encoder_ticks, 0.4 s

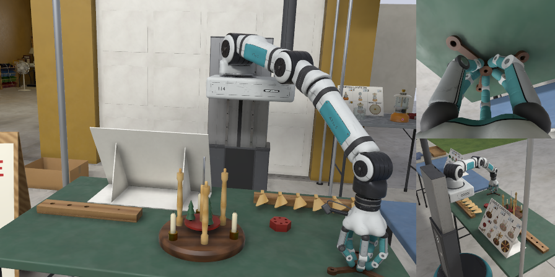R joints -33 92 36 0 52 -66, 644 374 25, 0 0 -100, -15 99 0, 24, tips 0 -19 147, 20 -7 147, 12 17 147, -12 17 147, -18 -5 147. Torso joints 862. Base. Camera 1560 106 529, -97 -14 -22, -15 99 3
1678,3099,2455,2049,2638,1298,24,0,-19,147,20,-7,147,12,17,147,-12,17,147,-18,-5,147,862,0,0,2048

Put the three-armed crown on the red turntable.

1678,3100,2454,2049,2639,1298,5,0,-3,137,-2,1,134,-1,-2,134,2,-2,134,6,2,133,862,0,0,2048
